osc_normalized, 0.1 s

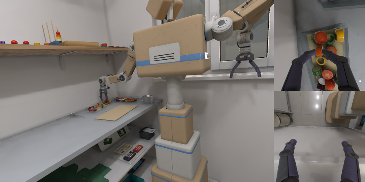R 248 -381 227, 0 0 -100, 0 100 0, 126, tips 0 -74 146, 0 74 147. L 56 795 43, 11 26 -96, 9 -96 -25, 12, tips 0 14 147, 0 -15 147. Base. Camera -919 -366 381, 79 59 -18, 57 -81 -12

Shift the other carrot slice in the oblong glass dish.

[0.000, 0.000, 0.000, 0.000, 0.000, 0.000, -1.00, 0.000, 0.000, 0.000, 0.000, 0.000, 0.000, -0.005, -0.010, -0.001, -0.012, -0.086, 0.056, 1.00, 0.000, 0.000, 0.000, 0.000, 0.000, 0.000, 0.000, 0.000, 0.000]
